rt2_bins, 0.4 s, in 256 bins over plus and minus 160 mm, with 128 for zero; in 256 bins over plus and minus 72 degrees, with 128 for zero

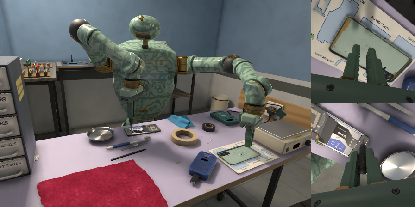R 547 -62 101, 1 -1 -100, 89 -46 1, 11. L 694 386 53, 11 2 -99, 69 -73 6, 12. Base. Camera 1282 -34 419, -94 9 -34, 8 100 5

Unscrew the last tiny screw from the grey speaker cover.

0 128 128 126 128 128 128 255 128 128 128 128 128 128 227 128 128 128
